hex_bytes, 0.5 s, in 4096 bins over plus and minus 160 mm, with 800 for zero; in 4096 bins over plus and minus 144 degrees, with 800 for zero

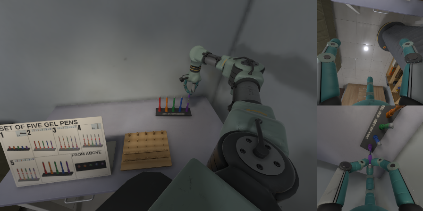R 207 481 664, 0 100 -1, 0 1 100, 7, tips 0 -12 146, 10 5 145, -10 5 146. L -427 298 -36, -1 100 0, 71 1 70, 142, tips 0 82 147, 71 -41 147, -71 -41 147. Base. Head -45 42. Camera 668, 0 67 74, 100 0 0

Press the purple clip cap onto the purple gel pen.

7FD8029A0800800800FFF8008277F47E07ED7E980F7F37F27FC7EF802800800800000800800800800800800800800800800800800800800
